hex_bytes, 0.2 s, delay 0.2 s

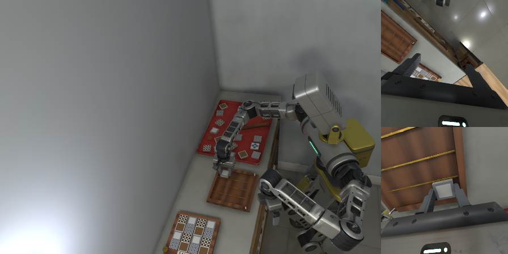R -45 1432 1033, -3 100 -6, -94 -1 35, 44. L 127 1168 644, 0 100 0, 19 0 -98, 110. Base. Camera 1466, -12 71 70, 99 16 0

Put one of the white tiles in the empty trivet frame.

8038018098007C57FE991800800800800800800000800800800
